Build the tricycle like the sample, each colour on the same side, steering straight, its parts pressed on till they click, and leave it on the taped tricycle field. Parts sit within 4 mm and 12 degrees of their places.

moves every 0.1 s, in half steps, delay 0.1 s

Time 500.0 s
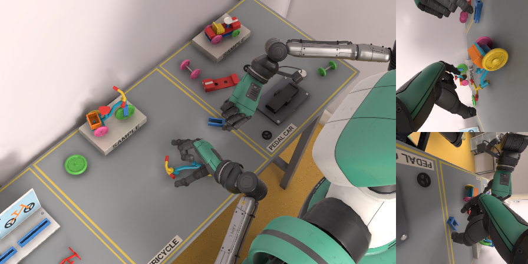C559 R536813443447584506489500401033t515514624i516580626m506544575r490540566l478539560e644764460 L505805404417556500510516402066t516507624i515396624m506456574r490460566l478461559e520796301

hold
L500496500t500496501i501502501
L506486500t500492501i500507501
R500500500499500499500 L508476500t500492501i500505501
L497470500500500497500t500494500i500505500
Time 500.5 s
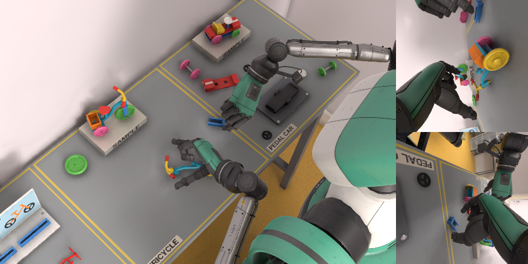C559 R536813443447584506489500401033t515514624i516580626m506544575r490540566l478539560e644764460 L505804404417556500510516402065t515507624i515398625m506456574r490460566l478461559e520796301

L477472503499498493500t500498501i500504501
L442482503496498487500t500488501i500514502m500500498r500500498l501500499e470482504
L414494506496498482500t500496501i500504501m500501500r500499500l501500500e459474498
L397502506497498480500t500487500i500511501m500500498r500500498l501500499
L395506507497498480500t500481499i501518499m500500497r500500497l500500497
